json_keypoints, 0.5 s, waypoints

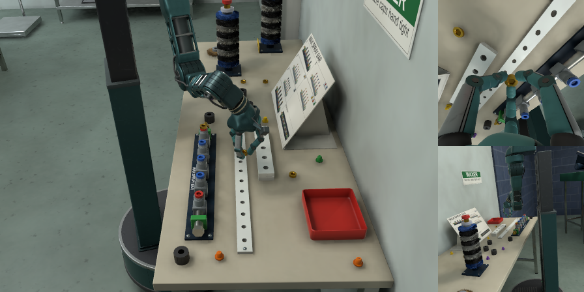R 202 -429 122, 0 -1 -100, -99 13 -1, 18, tips 0 -16 152, 15 9 152, -16 10 152. Base. Camera -112 -1436 895, 19 79 -58, 97 -25 -3
{"arm": {"points": [201.5, -427.7, 242.1, 221.1, -431.1, 122.2, 183.0, -426.0, 122.0], "thumb": [0.0, -16.1, 151.8], "index": [15.1, 8.7, 152.1], "middle": [-16.5, 9.5, 151.8]}, "base": [0.0, 0.0, 0.000]}

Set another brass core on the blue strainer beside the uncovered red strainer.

{"arm": {"points": [74.0, -457.5, 271.4, 85.4, -460.9, 151.4, 62.5, -455.1, 151.4], "thumb": [0.0, -6.4, 147.2], "index": [2.5, 1.7, 145.3], "middle": [-3.3, 2.0, 145.4]}}
